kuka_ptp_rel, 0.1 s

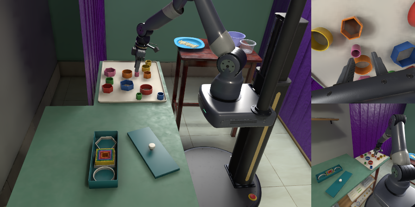R joints 38 44 86 9 43 -43, 470 -293 65, 17 0 -98, 3 100 0, 40. Torso joints 486. Base. Camera 581 1075 754, -14 -82 -56, -99 13 6

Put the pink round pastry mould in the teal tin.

PTP_REL {A1 0.52, A2 0.46, A3 -0.46, A4 0.10, A5 0.06, A6 -0.58}
